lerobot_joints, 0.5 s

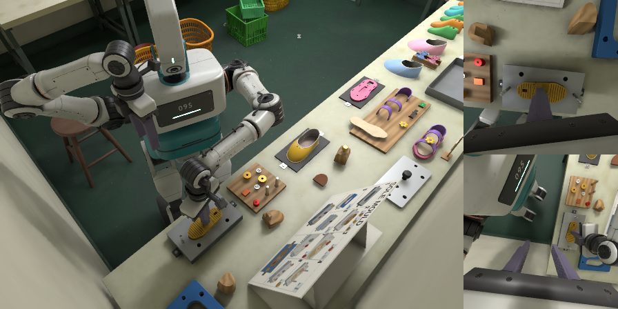R joints 151 35 -99 98 -37 108 -43, 300 -150 309, 0 0 -100, 94 35 0, 57. L joints 106 -3 -97 67 108 -89 -76, 469 -69 53, -1 0 -100, 57 -82 -1, 0. Torso joints 206. Base. Camera 943 -150 954, -59 23 -77, 40 92 -4
{"right_j1.pos": 150.6, "right_j2.pos": 35.3, "right_j3.pos": -99.3, "right_j4.pos": 98.3, "right_j5.pos": -36.7, "right_j6.pos": 108.1, "right_j7.pos": -42.7, "right_grip.pos": 45, "left_j1.pos": 105.8, "left_j2.pos": -3.1, "left_j3.pos": -97.2, "left_j4.pos": 67.4, "left_j5.pos": 108.0, "left_j6.pos": -89.0, "left_j7.pos": -75.9, "left_grip.pos": 0, "t1.pos": 206.1, "forward.pos": 0.0, "left.pos": 0.0, "turn_left.pos": 0.0}

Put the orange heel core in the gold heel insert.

{"right_j1.pos": 150.5, "right_j2.pos": 35.4, "right_j3.pos": -99.4, "right_j4.pos": 98.5, "right_j5.pos": -36.7, "right_j6.pos": 108.0, "right_j7.pos": -42.7, "right_grip.pos": 45, "left_j1.pos": 112.6, "left_j2.pos": 5.8, "left_j3.pos": -95.8, "left_j4.pos": 77.3, "left_j5.pos": 112.7, "left_j6.pos": -91.8, "left_j7.pos": -56.7, "left_grip.pos": 22, "t1.pos": 207.1, "forward.pos": -0.1, "left.pos": 0.0, "turn_left.pos": 0.0}
